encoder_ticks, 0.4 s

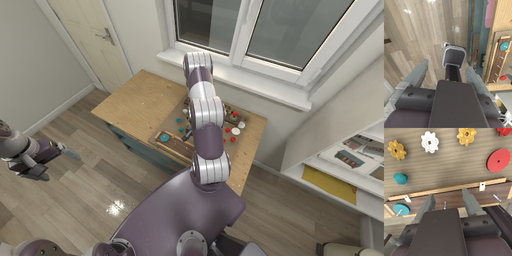R joints 35 48 14 125 -5 -7 43, 290 -344 101, 1 1 -100, -95 -31 -1, 69. L joints -2 13 2 110 0 55 2, 415 176 395, 0 0 -100, 0 -100 0, 94. Torso joints 804. Base. Head -43 57. Camera -6 -48 886, 40 -37 -84, -68 -73 0
2441,2589,2211,3470,1987,1970,2535,69,2027,2197,2074,3294,2049,2675,2068,94,804,0,0,2048,1562,2700

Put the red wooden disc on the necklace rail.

2687,2581,2233,3496,2046,1931,2232,69,2027,2198,2074,3293,2048,2675,2069,94,804,0,0,2048,1563,2700
